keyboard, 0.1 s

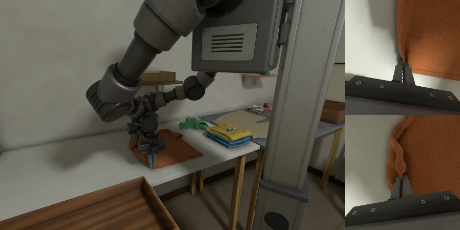R -200 443 934, -12 97 21, 87 0 49, 5. L -91 458 717, 0 100 0, 89 0 46, 4. Base. Camera 1234, 0 29 96, 100 0 0

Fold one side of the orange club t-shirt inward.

R> a2 r10 w1 i2 q1 z2 L> d2 r4 w1 l1 z2
